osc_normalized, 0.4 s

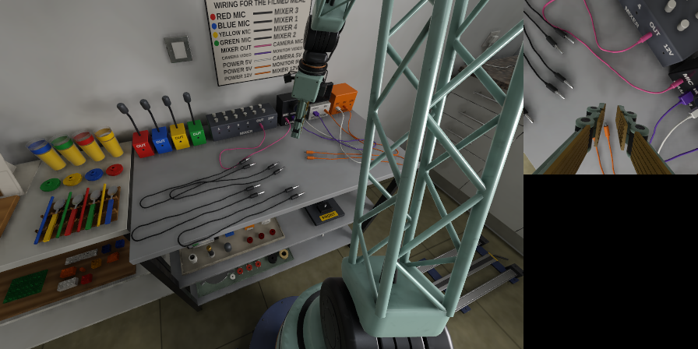R 656 -216 103, 6 5 -100, 73 -68 0, 23. Base. Head -22 47. Camera 54 180 607, 63 -25 -74, -37 -93 0

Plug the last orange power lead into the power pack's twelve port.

[-0.221, -0.212, 0.000, -0.002, 0.008, 0.415, 0.74, 0.000, 0.000, 0.000, 0.000, 0.000]
